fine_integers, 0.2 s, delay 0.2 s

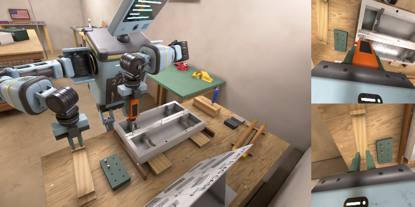R 411 -381 158, 1 0 -100, 0 100 0, 17. L 417 -134 243, 0 0 -100, 0 100 0, 42. Base. Camera 918 -407 643, -66 53 -54, 59 80 6
41119,-38137,15843,12,31350,48,1692,41735,-13405,24267,-67,-31397,72,4185,0,0,0

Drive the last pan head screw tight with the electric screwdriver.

41082,-38137,15859,11,31349,48,1692,41753,-13416,23740,-69,-31395,81,3188,3,9,0
